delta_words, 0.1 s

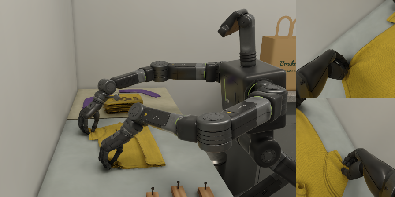R -260 572 1255, -2 100 -1, -73 -2 -68, 9, tips 15 37 123, 21 61 125, 4 61 124, -12 63 122, -28 65 109. L -130 574 975, -2 100 -1, 98 2 19, 0, tips 16 -47 120, 21 -56 124, 4 -58 123, -13 -57 122, -28 -59 109. Base. Camera 587, 0 31 95, 100 -1 0

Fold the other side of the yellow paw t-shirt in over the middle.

R right 2 down 4 away 3 tipaway 0 open 7t500492502i500500501m500500502r500499500l500499500 L right 3 down 4 tipaway 0 open 11t499514505i500496502m500498502r500497500l500497500 B500500500
